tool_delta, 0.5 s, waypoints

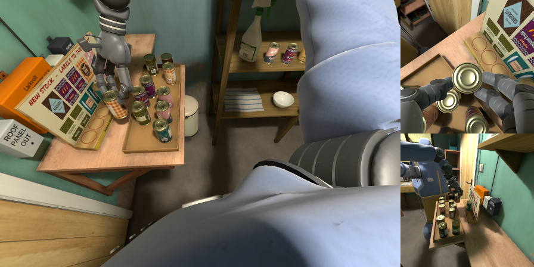R -280 352 379, -29 89 -35, -77 0 64, 40, tips 0 -34 176, 15 34 178, -15 24 178. Base. Camera 500, 0 84 54, 100 0 0

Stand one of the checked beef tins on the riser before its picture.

R431638460480496539485t500518495i500484496m500486496 B500500500
